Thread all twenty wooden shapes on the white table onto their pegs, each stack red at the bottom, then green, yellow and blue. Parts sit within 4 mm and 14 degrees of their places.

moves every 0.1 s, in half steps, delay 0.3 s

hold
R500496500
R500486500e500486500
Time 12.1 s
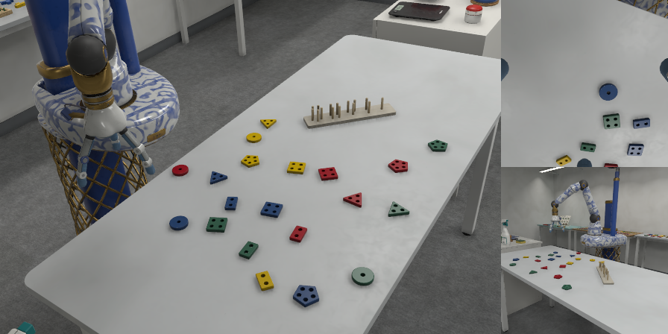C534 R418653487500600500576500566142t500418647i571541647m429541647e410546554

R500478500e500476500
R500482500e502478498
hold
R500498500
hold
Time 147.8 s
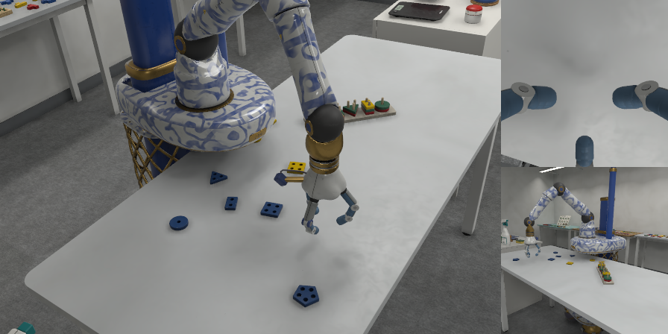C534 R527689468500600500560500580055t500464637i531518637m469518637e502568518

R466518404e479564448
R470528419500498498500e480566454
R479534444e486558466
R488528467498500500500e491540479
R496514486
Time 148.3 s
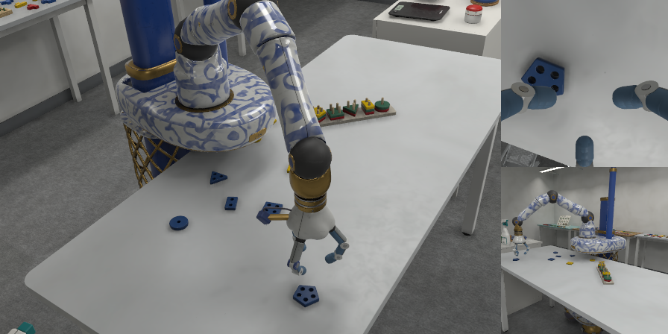C534 R517691441500600500558500582055t500464637i531518637m469518637e496582504

hold
hold
R502506502
R502516500
R502522500
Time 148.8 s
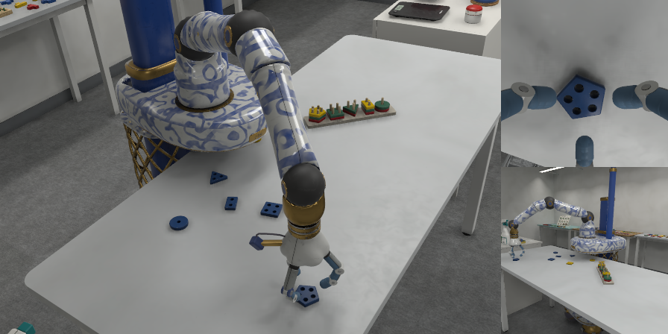C534 R514696432500600500557500582056t500464637i531518637m469518637e494592499

R500524500
R500522500
R500522500t500502498i498499497m502499497
R500520500t500504497i499499500m501499500
R500516500t500504498i495497499m504498499
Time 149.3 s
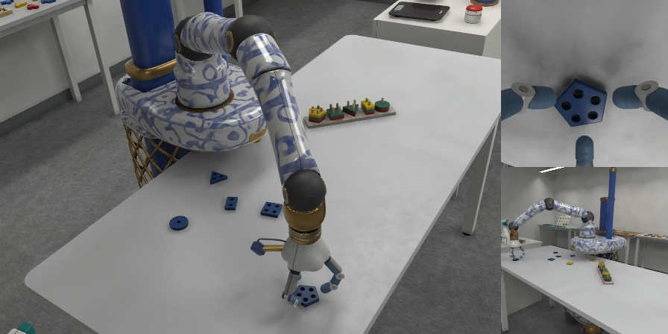C534 R515700432500600500557500582056t500464637i531518637m469518637e494594498

R500512502t500506498i492495497m508495498
Rt500508497i487493495m512493496
hold
Rt500508495i490495494m510494494
hold
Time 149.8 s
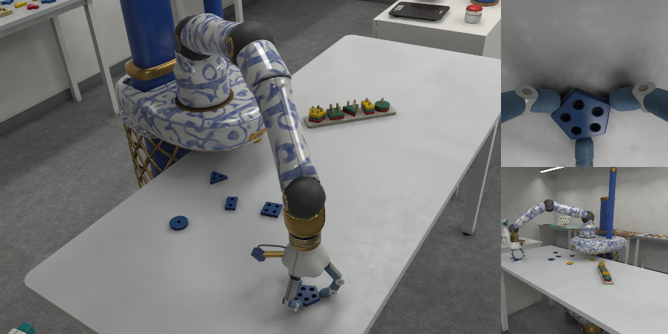C534 R515704432500600500557500582047t500469634i527515635m472516635e494597497

R500502500
R500484500t500507497i492495496
R501462504
R504436520500502500500
R509424537500506500500
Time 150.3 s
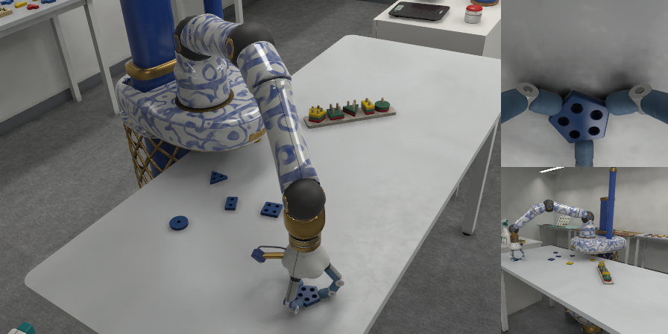C534 R515705432500600500557500582043t500470632i525514632m474515633e494597497

R514440567500508500500
R521468590502512500500e525426555
R523488606502516502500e530436559
R524496610500516502500e528444559
R524500614500516502500
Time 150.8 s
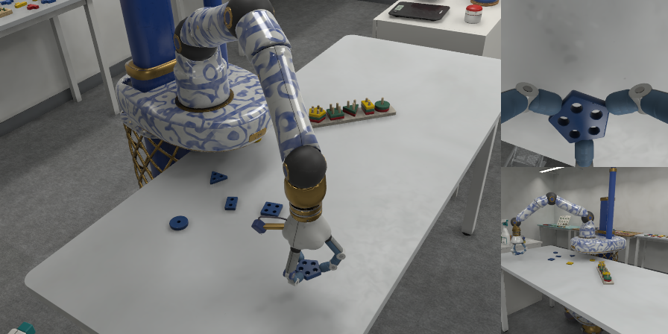C534 R516690440501600499560500580043t500470632i526514632m474515633e495581504

R522500614502516500500
R522498612502518500500
R520498612502518500500
R520500612502516502500
R520500612502516502500
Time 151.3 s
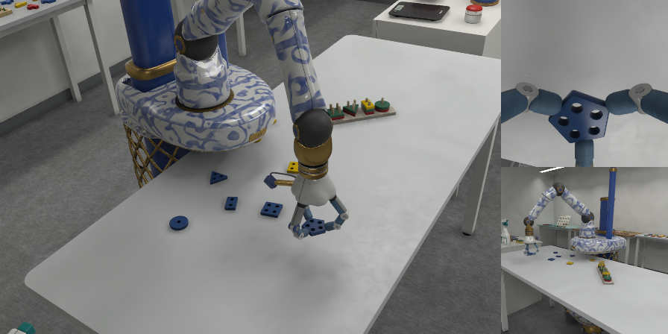C534 R523689469500600499571500570043t500470632i526514632m474515633e501566520

R520500612502518502500
R518498613502516500500e518478566
R518498611502516500500e517480568
R516500611500516500500e514482567
R516500611500518500500
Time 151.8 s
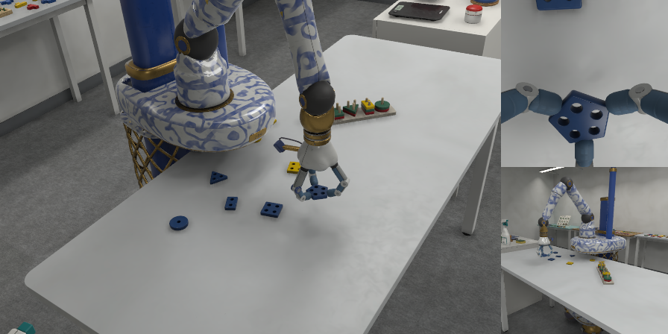C534 R528689499500600499582500558043t500470632i526514632m474515633e506557536

R516500613502518500500m509494496
R516498613502516502500
R514500611502516502500
R514500611500516500500
R514500611500516500500
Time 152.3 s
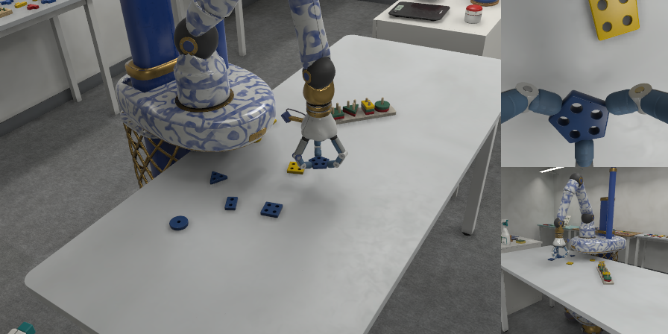C534 R532689529501600499590500544043t500470632i526514632m474515633e509553554

R512498611502518500500
R512500611502518500500
R510500612500516500500
R510500614500516500500
R510498614502516500500
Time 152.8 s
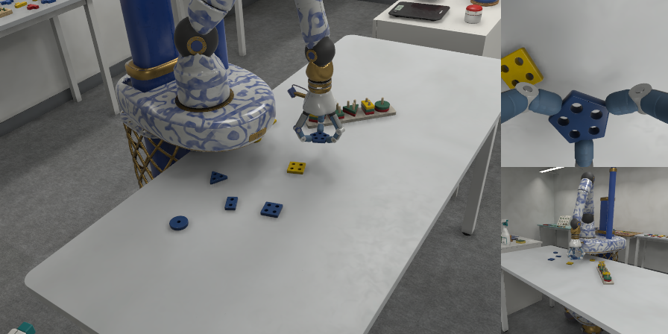C534 R536689559500600499596500529043t500470632i526514632m474515633e510551575

R510498610502518498500e474510582
R509500606502516500500
R508500598502512500500
R505500574502508500500
R502500546500506500500
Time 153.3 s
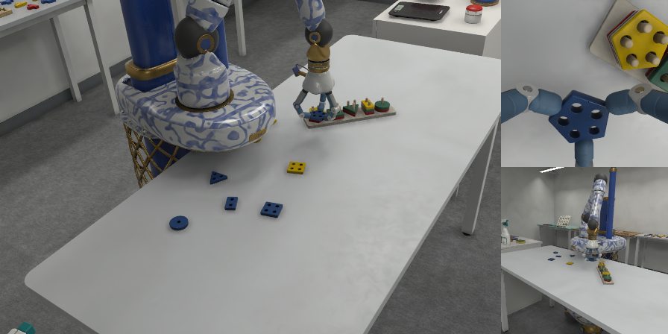C534 R538689589500600499599500514043t500470632i526514632m474515633e505553598

R503504522
R501506506
R500504498502500498500
hold
R500500500
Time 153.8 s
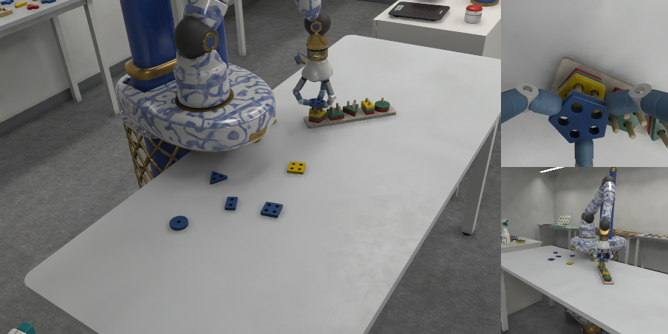C534 R539689606500600499600500506043t500470632i526514632m474515633e500556610

Rm508493496
hold
R500504500500502500500
R500508498500504500500
R500510498
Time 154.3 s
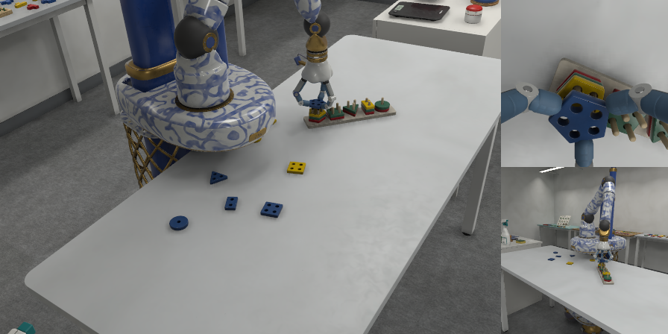C534 R539690606501600500600499506043t500470632i525514632m474515633e501556609

R498510500
R498510500
R500508500
R500508500
R500508500
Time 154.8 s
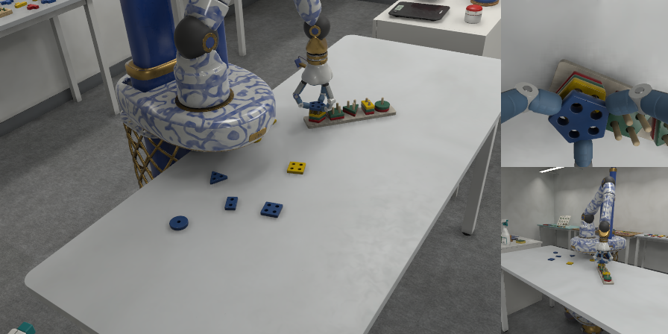C534 R539692606500600500600500505044t500470632i525514632m473514633e503557609

R500506500
hold
hold
hold
Rt500504498i496497498m505497498
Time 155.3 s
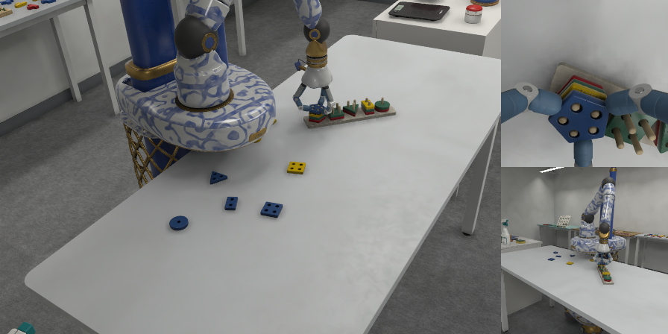C534 R539695606501600500600499505044t500470632i525514632m473514633e504558609

Rt500501500i499500500m501500500
Rt500499500i501500500m499500500
Rt500498500i501501500m499500500
Rt500498500i502501500m498501501
Rt500498500i502501501m498501502
Rt500497502i503502503m497502504
Rt500498502m498501502
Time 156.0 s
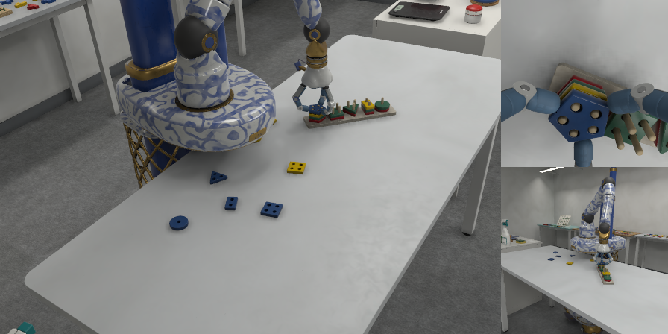C534 R539695606501600500600499505048t500468633i527515633m472515633e504558609

Rm500501501
Rt500501501
R500490500
R500474500t500500501
R500468498500504500500t500505498i496498497m505498496
R499474496500510500500
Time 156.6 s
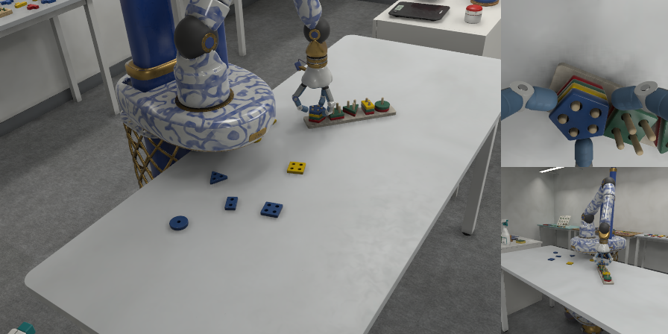C534 R539695606501600500600499505053t500466635i530517636m469517636e504558609

R500486488500520500500i496498497m504498497
R499494480500532500500t500501499i497498499m503498499
R500498472500538500500
R499500462500538500500t500501500
R498500452500538500500t500497501e507500491
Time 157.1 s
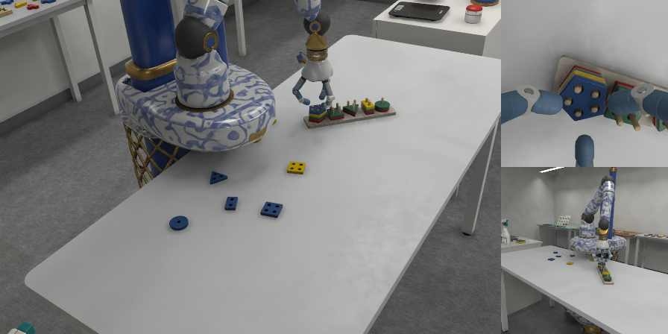C534 R539689605501600500600499494044t500471633i526515633m474515633e500555608

R497500446500540500500t500502498i496498498m504498498e509500489
R495500442498540500500t500502499i499500500m501500500e512498482
R494498440498538500500m499500500e513498478
R492498440500538500500m498501501e513498476
R491500441500540500500t500500501
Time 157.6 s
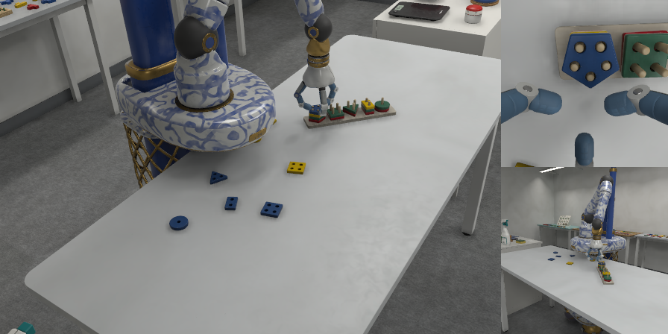C534 R539689593501600500591500459039t500471632i523513632m477513632e502555606

R489500441500540500500i501500500
R489500441500538500500
R487500441498538500500
R485500443498540500500
R483500444500540500500
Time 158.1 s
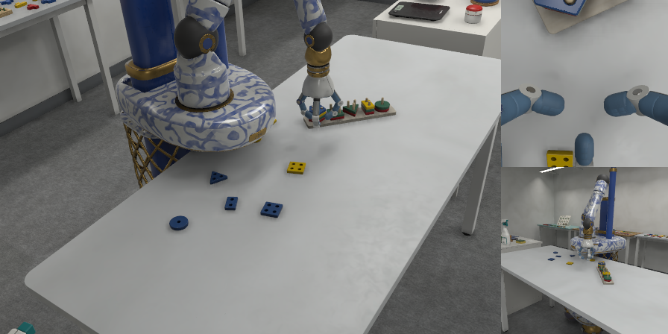C534 R537689577501600500571500429040t500472633i524514632m476514632e505554599

R481500444500538500500
R479500444500538500500
R479498444498538500500
R479500446498538502500e514506484
R480502452500540502500e514508486
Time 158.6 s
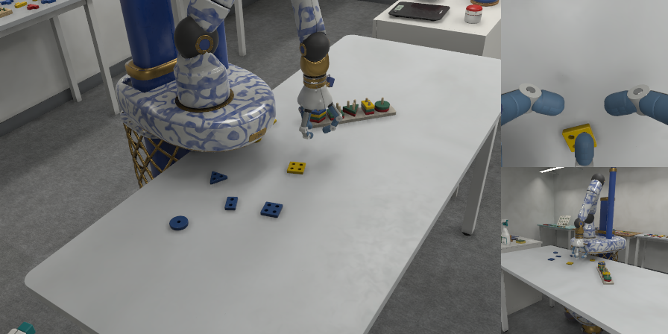C534 R533689562501600500541500409040t500472633i524514632m476514632e509554591

R481512460500540500500e522514479
R484530468500538500500
R487542477498534500500
R492540485498530500500
R495528491500520500500
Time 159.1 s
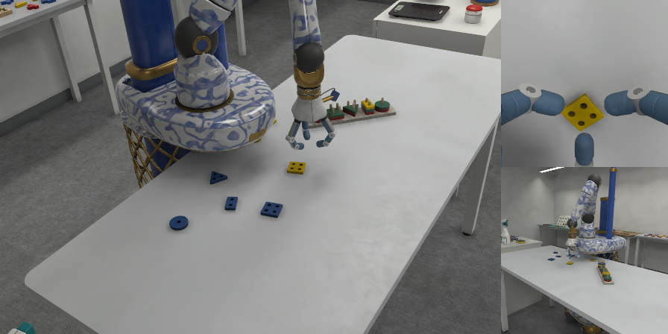C534 R528690549500600500506500400040t500472633i524514632m476514632e513555584

R498512496
hold
hold
R500500500
hold
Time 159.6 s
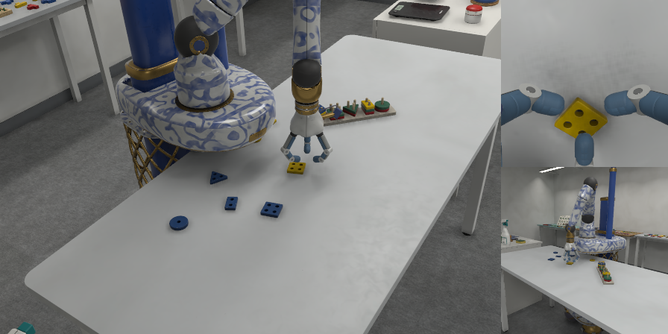C534 R526698546500600500488500401040t500472633i524514632m476514632e520561579

B495502500
B487504500
B477507500
B468510501
B461513501
B455514500
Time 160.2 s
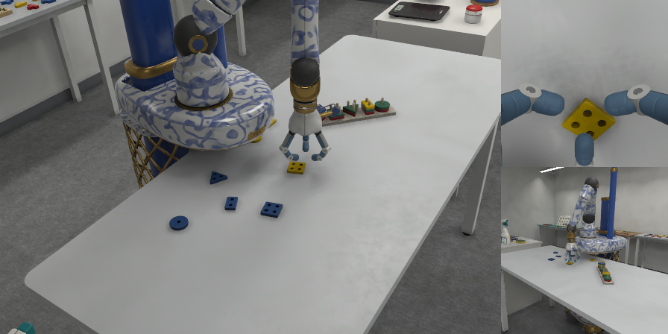C534 R525698549500600500488500401040t500472633i524514632m476514632e520561581

B450515500
B448516501
B447517501
B448517501
B450516500
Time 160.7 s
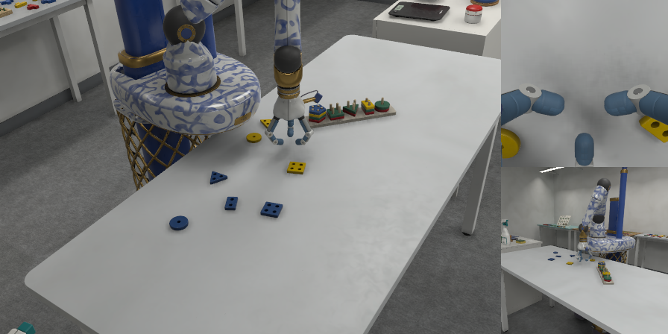C534 R515698571500600500488500401040t500472633i524514632m476514632e511561601

B455514500
B462512500
B469510501
B477507501
B487504500
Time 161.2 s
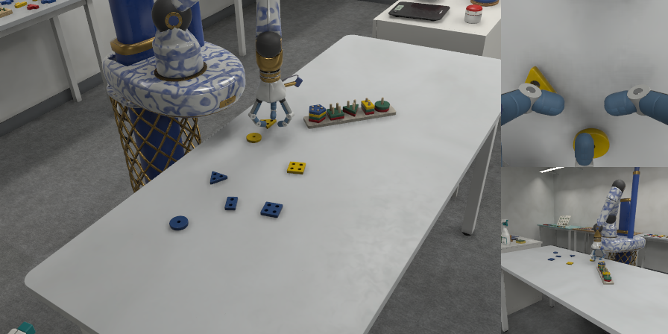C534 R504698597500600500488500401040t500472633i524514632m476514632e499561627

hold
hold
hold
hold
hold
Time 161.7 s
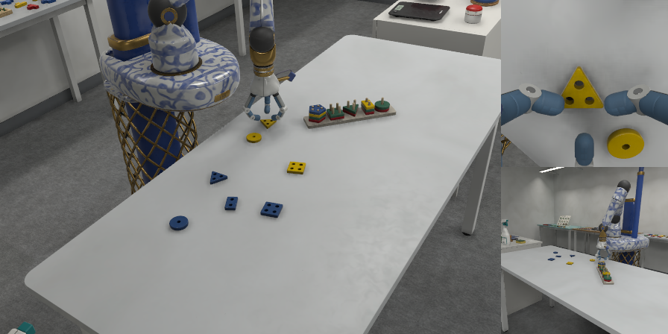C534 R501698604500600500488500401040t500472633i524514632m476514632e495561637

hold
R503508506
R505518509
R505524509
R503526506
R501524504
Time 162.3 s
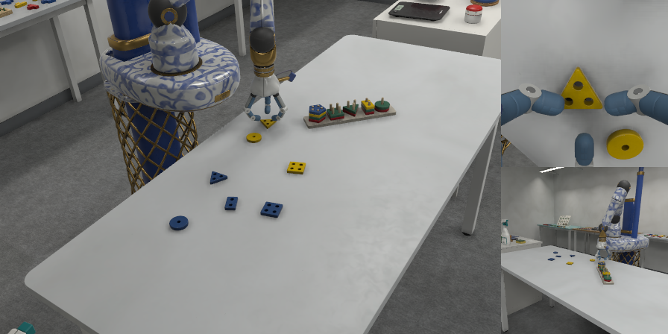C534 R501699605500600500488500401040t500472633i524514632m476514632e496562637

R500520502
R500512500
hold
hold
Rt500503500i498499500m502499500
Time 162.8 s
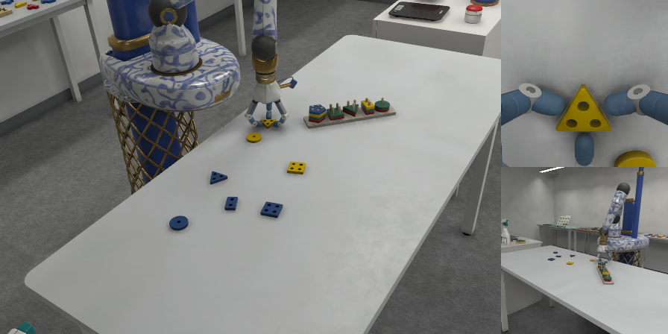C534 R502705606500600500488500401040t500472633i524514632m476514632e500567636

Rt500508500i493496500m507496500
Rt500511500i490495500m510494500
Rt500501499i497499499m503498499
Rt500502497i495497496m506497496
Rt500505495i491495493m509495493
Rt500506497i492495495
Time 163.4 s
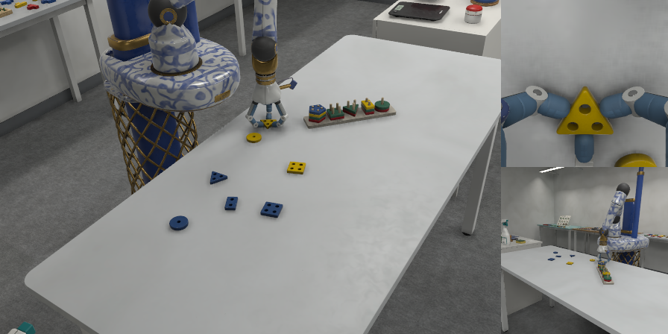C534 R502705606500600500488500401028t500479632i520511632m480511632e500567636

Rt500506498i491495496m509495495
R500496500
R500480500
R502462500t500506497
R516438502500498500500e457456528
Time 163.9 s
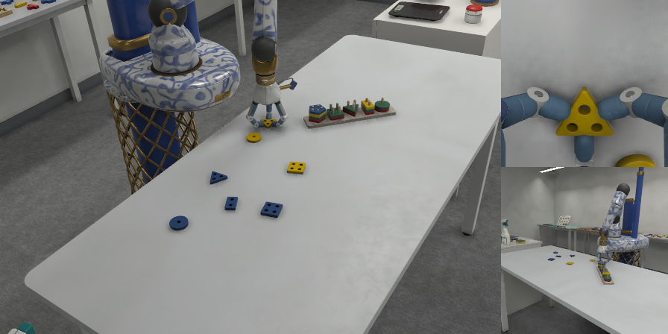C534 R502706606500600500488500401027t500479631i519510631m481510631e500567636

R536426501500496500500e452458548
R563444504500492500500e475484554
R587470505500490500500
R606490507500488500500
R610498508500486500500
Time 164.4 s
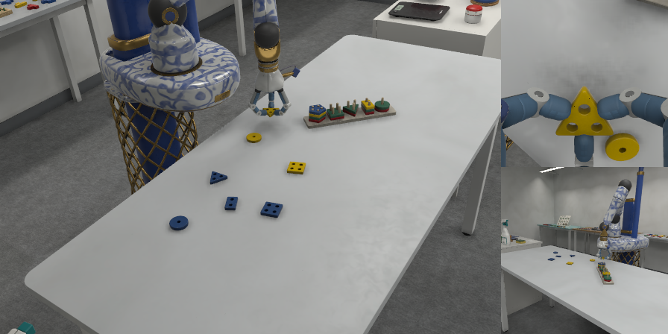C534 R506693607500600500490500401027t500479631i519510631m481510631e492559641

R612500508500484500500
R612500508500484498500
R612502508500484498500e535552508
R612502508500486498500e535554504
R608500507502488498500e533552494
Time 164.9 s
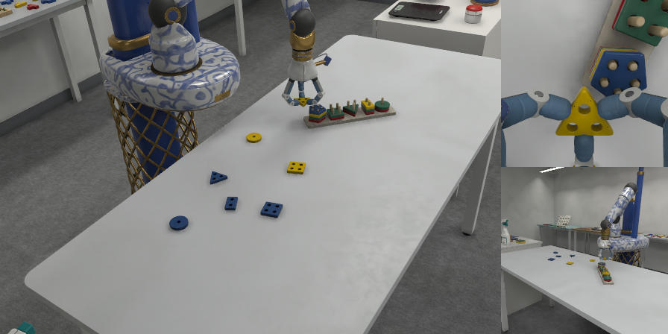C534 R532689609499600500501500400027t500479631i519510631m481510631e497567650

R596500506501488496500e531548488
R571502505501492496500
R545502504502494498500
R522504501
R508506499
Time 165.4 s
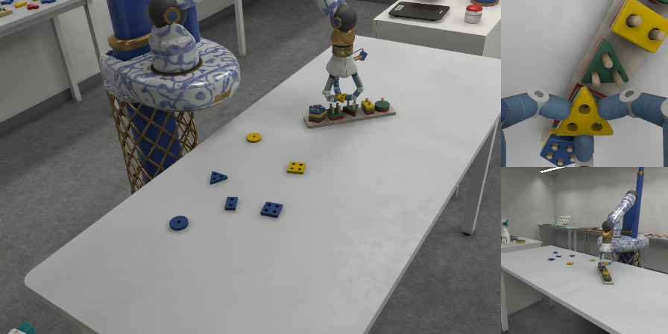C534 R560689611499600500514500401027t500479631i519510631m481510631e506581650

hold
R498502500500500498500
hold
hold
hold
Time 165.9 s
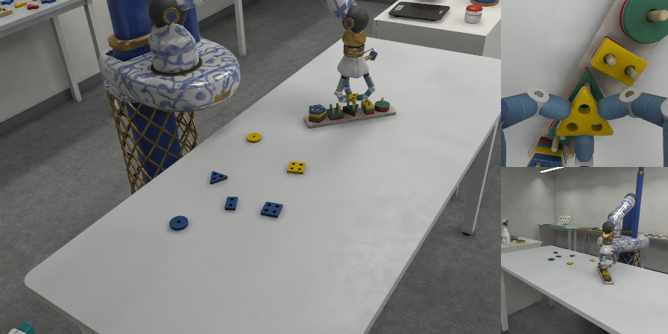C534 R566691612500600500517501401027t500479631i519510631m481510631e508585648

R504502498i491495494m508495496
R506506497
R504510498
R500510500
R500510500
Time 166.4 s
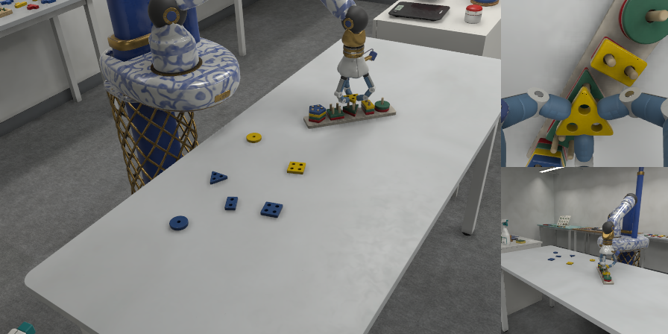C534 R566691612500600500517500401027t500479631i519510631m481510631e508585648

R500510500
hold
hold
hold
Rt500503498i495497497m505497498
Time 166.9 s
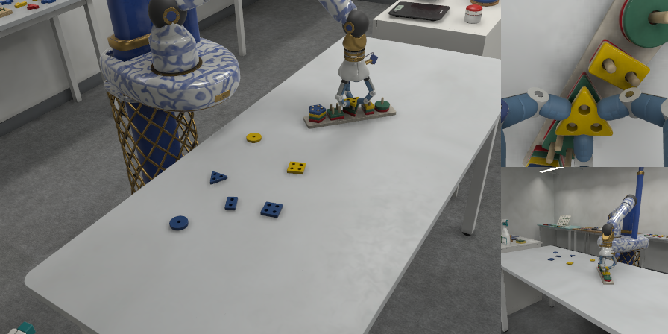C534 R567694612500600500517500401027t500479631i518510631m481510631e509587648

Rt500501500i499500500m501500500
Rt500499500i501500500m499500500
Rt500498500i501501500m499501500
Ri501500499m499501499
hold
R500490500t500495500i504502500m496502500
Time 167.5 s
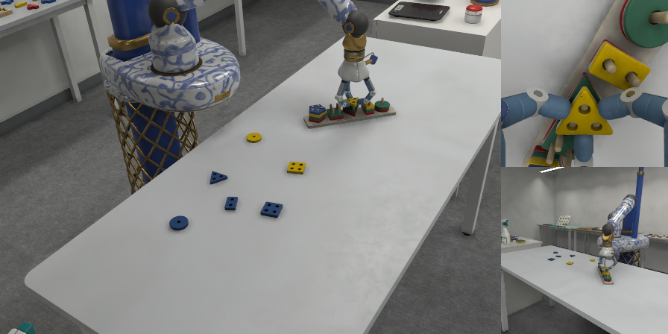C534 R567694612500600500517500401029t500478632i519511632m480511632e509587648

R500476500t500491503i509506505m491505505
R495468493t500488507i511507508m490506507
R488472481
R473482463t500495504m496503503
R457492443500502500500
